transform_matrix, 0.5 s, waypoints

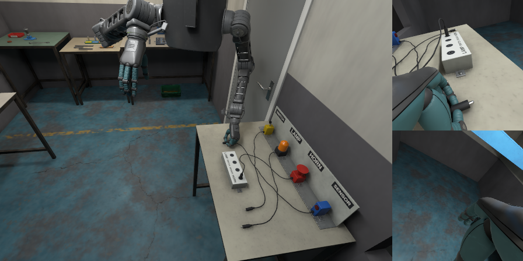R 654 -48 1366, 0 0 -100, 100 0 0, 96, tips 15 -12 123, 21 106 124, 4 106 125, -13 107 122. L 329 290 846, 17 -32 -93, -88 -47 0, 1, tips 18 -35 105, 19 -57 106, 7 -44 71, -10 -40 63. Base. Camera 1212 250 1693, -74 -13 -66, -20 98 4
right matrix: 0.000 1.000 -0.001 0.654 1.000 0.000 0.000 -0.048 0.000 -0.001 -1.000 1.366; gripper: 0.096; thumb: 0.015 -0.012 0.123; index: 0.021 0.106 0.124; middle: 0.004 0.106 0.125; ring: -0.013 0.107 0.122
left matrix: 0.436 -0.883 0.173 0.329 -0.822 -0.469 -0.324 0.290 0.367 -0.001 -0.930 0.846; gripper: 0.001; thumb: 0.018 -0.035 0.105; index: 0.019 -0.057 0.106; middle: 0.007 -0.044 0.071; ring: -0.010 -0.040 0.063
base: 0.000 0.000 0.000

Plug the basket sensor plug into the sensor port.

left matrix: 0.406 -0.906 0.122 0.333 -0.892 -0.422 -0.161 0.297 0.197 -0.044 -0.979 0.903; gripper: 0.000; thumb: 0.021 -0.060 0.090; index: 0.024 -0.034 0.090; middle: 0.007 -0.044 0.067; ring: -0.010 -0.040 0.059
base: -0.001 0.000 0.000
